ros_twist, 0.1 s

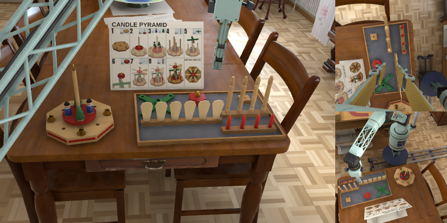R 712 -666 1018, 0 3 -100, -97 25 1, 40. Base. Camera -358 -345 1544, 82 -11 -57, -11 -99 4

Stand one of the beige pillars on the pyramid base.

twist: {linear: {x: 0.006, y: -0.169, z: -0.078}, angular: {x: 0.00, y: 0.00, z: 0.00}}
gripper: {position: 0.040}
cmd_vel: {linear: {x: 0.000, y: 0.000}, angular: {z: 0.00}}
